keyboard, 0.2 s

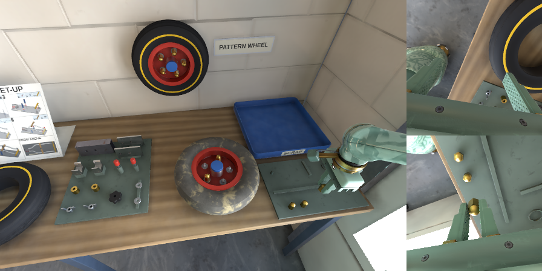R 371 548 298, 0 100 0, -1 0 100, 17. L -590 474 120, 0 100 0, -32 1 95, 96. Base. Head -9 47. Camera 675, 0 73 68, 100 0 0

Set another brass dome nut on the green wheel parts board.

R> d14 f32 s2 e18 x5
